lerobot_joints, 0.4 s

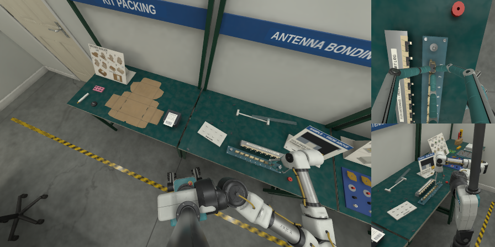R joints 103 137 -94 129 86 -93 -131, 133 -640 44, 0 0 -100, -54 84 0, 14, tips 0 -14 200, 12 7 200, -12 7 200. Torso joints 267. Base. Camera 127 -20 969, 41 -6 -91, -16 -99 -1
{"j1.pos": 102.7, "j2.pos": 137.0, "j3.pos": -94.4, "j4.pos": 128.9, "j5.pos": 86.2, "j6.pos": -92.9, "j7.pos": -130.9, "grip.pos": 8, "thumb_x.pos": 0.0, "thumb_y.pos": -13.7, "thumb_z.pos": 199.6, "index_x.pos": 11.8, "index_y.pos": 6.8, "index_z.pos": 199.8, "middle_x.pos": -11.9, "middle_y.pos": 6.8, "middle_z.pos": 199.6, "t1.pos": 266.9, "forward.pos": 0.0, "left.pos": 0.0, "turn_left.pos": 0.0}

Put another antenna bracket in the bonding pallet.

{"j1.pos": 103.9, "j2.pos": 126.5, "j3.pos": -93.3, "j4.pos": 127.3, "j5.pos": 88.0, "j6.pos": -94.9, "j7.pos": -100.3, "grip.pos": 8, "thumb_x.pos": 0.0, "thumb_y.pos": -13.8, "thumb_z.pos": 199.9, "index_x.pos": 12.0, "index_y.pos": 6.9, "index_z.pos": 199.9, "middle_x.pos": -12.2, "middle_y.pos": 6.9, "middle_z.pos": 199.7, "t1.pos": 267.0, "forward.pos": 0.0, "left.pos": 0.0, "turn_left.pos": 0.0}
